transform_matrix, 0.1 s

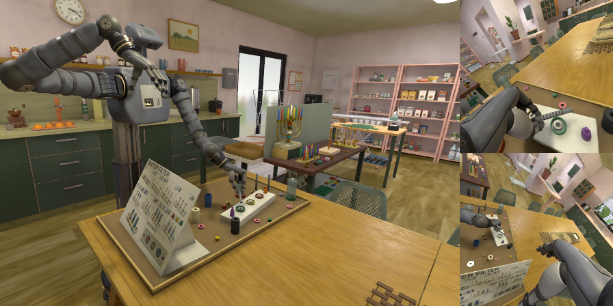R 446 -297 1324, 0 -1 -100, 87 50 0, 96, tips 15 -12 123, 21 106 124, 4 106 125, -13 107 122, -28 104 102. L 613 63 891, 30 -16 -94, -77 -62 -14, 0, tips 15 -35 124, 16 -55 126, 6 -44 64, -10 -41 57, -21 -40 52. Base. Camera 1123 -863 1361, -50 82 -27, 85 53 3
right matrix: -0.500 0.866 -0.001 0.446 0.866 0.500 -0.005 -0.297 -0.004 -0.004 -1.000 1.324; gripper: 0.096; thumb: 0.015 -0.012 0.123; index: 0.021 0.106 0.124; middle: 0.004 0.106 0.125; ring: -0.013 0.107 0.122; little: -0.028 0.104 0.102
left matrix: 0.561 -0.771 0.301 0.613 -0.766 -0.621 -0.164 0.063 0.313 -0.138 -0.940 0.891; gripper: 0.000; thumb: 0.015 -0.035 0.124; index: 0.016 -0.055 0.126; middle: 0.006 -0.044 0.064; ring: -0.010 -0.041 0.057; little: -0.021 -0.040 0.052
base: 0.000 0.000 0.000

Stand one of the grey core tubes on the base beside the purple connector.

right matrix: -0.500 0.866 -0.001 0.446 0.866 0.500 -0.005 -0.297 -0.004 -0.003 -1.000 1.324
left matrix: 0.496 -0.825 0.270 0.616 -0.847 -0.528 -0.057 0.061 0.190 -0.200 -0.961 0.894; thumb: 0.017 -0.049 0.119; index: 0.019 -0.041 0.121; middle: 0.006 -0.044 0.063; ring: -0.010 -0.041 0.056
